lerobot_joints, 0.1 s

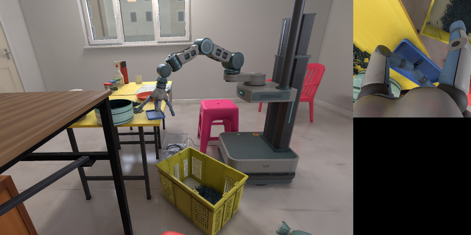R joints 0 -28 61 61 5 44 -80, 741 249 627, 24 6 -97, -25 97 0, 0, tips 0 -8 128, 111 0 148, 0 10 128, -111 0 148. Torso joints 393. Camera 572 1282 997, 4 -93 -36, -100 -3 -3
{"j1.pos": -0.2, "j2.pos": -27.7, "j3.pos": 60.8, "j4.pos": 61.3, "j5.pos": 4.7, "j6.pos": 43.8, "j7.pos": -80.4, "grip.pos": 0, "thumb_x.pos": 0.0, "thumb_y.pos": -8.4, "thumb_z.pos": 127.6, "index_x.pos": 110.9, "index_y.pos": 0.0, "index_z.pos": 148.1, "middle_x.pos": 0.0, "middle_y.pos": 9.7, "middle_z.pos": 127.6, "ring_x.pos": -111.3, "ring_y.pos": 0.0, "ring_z.pos": 148.4, "t1.pos": 393.4}

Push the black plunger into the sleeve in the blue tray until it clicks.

{"j1.pos": -0.2, "j2.pos": -27.3, "j3.pos": 61.7, "j4.pos": 59.4, "j5.pos": 1.5, "j6.pos": 44.6, "j7.pos": -87.4, "grip.pos": 0, "thumb_x.pos": 0.0, "thumb_y.pos": -7.3, "thumb_z.pos": 126.5, "index_x.pos": 111.0, "index_y.pos": 0.0, "index_z.pos": 148.1, "middle_x.pos": 0.0, "middle_y.pos": 7.7, "middle_z.pos": 125.6, "ring_x.pos": -110.6, "ring_y.pos": 0.0, "ring_z.pos": 148.1, "t1.pos": 393.4}
